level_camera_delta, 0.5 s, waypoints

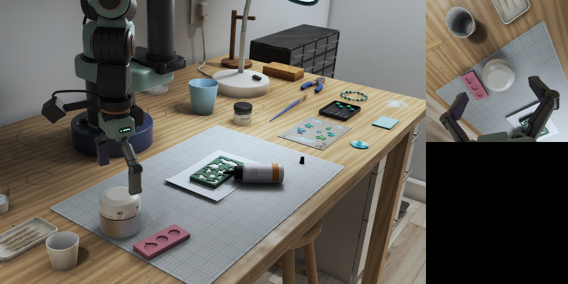R -125 375 671, 0 100 0, -58 0 81, 92. Camera 1226, 2 42 91, 100 -4 0

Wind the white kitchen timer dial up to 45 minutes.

R500537503500499500489
